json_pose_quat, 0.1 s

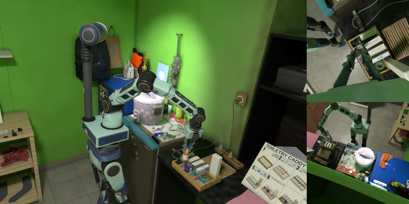R 367 -375 118, 6 24 -97, 96 -27 -1, 22. Base. Camera -550 -1229 920, 55 75 -38, 82 -56 8
{"arm": {"position": [0.367, -0.375, 0.118], "rotation": [0.079, -0.791, -0.599, -0.099], "gripper": 0.022}, "base": [0.000, 0.000, 0.000]}

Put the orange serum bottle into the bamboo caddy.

{"arm": {"position": [0.368, -0.374, 0.113], "gripper": 0.000}}
